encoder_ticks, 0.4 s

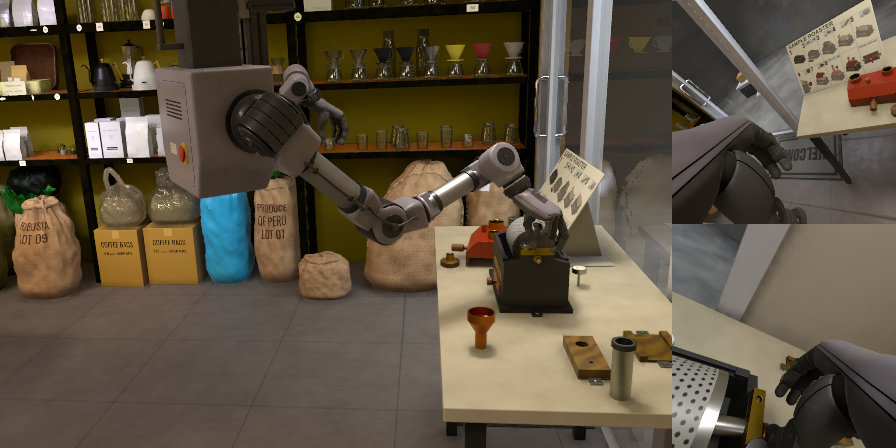R joints 42 -4 67 -34 -87 53, 655 -323 170, 0 0 -100, 56 -83 0, 30, tips 15 27 124, 23 71 125, 5 72 125, -11 40 66, -27 38 59. L joints 28 48 124 50 -104 25, 496 409 345, -1 -1 -100, -100 0 1, 40, tips 15 -19 124, 23 -74 125, 5 -75 126, -13 -75 122, -34 -75 109. Torso joints 478. Base. Camera -442 -1412 662, 44 86 -27, 88 -47 -5
2522,2005,2812,1665,1054,2653,30,15,27,124,23,71,125,5,72,125,-11,40,66,-27,38,59,2366,2593,3455,2611,868,2336,40,15,-19,124,23,-74,125,5,-75,126,-13,-75,122,-34,-75,109,478,0,0,2048

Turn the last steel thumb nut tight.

2453,1991,2950,1739,1081,2451,36,15,21,125,23,71,125,5,71,125,-11,40,66,-27,38,59,2367,2593,3454,2611,867,2335,40,15,-19,124,23,-75,125,5,-75,126,-14,-75,122,-34,-75,109,478,0,0,2048
